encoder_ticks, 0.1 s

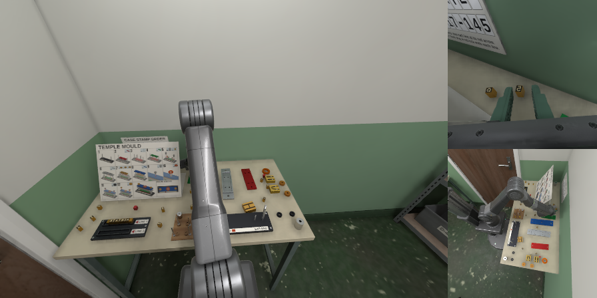R joints -8 54 77 100 27 70, 715 206 48, 65 54 -53, 56 -81 -14, 28. Torso joints 418. Base. Camera -79 -5 678, 83 -6 -56, -7 -100 0
1956,2665,2925,3190,2354,2842,28,418,0,0,2048

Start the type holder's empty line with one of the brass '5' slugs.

1944,2667,2917,3192,2345,2848,28,418,0,0,2048
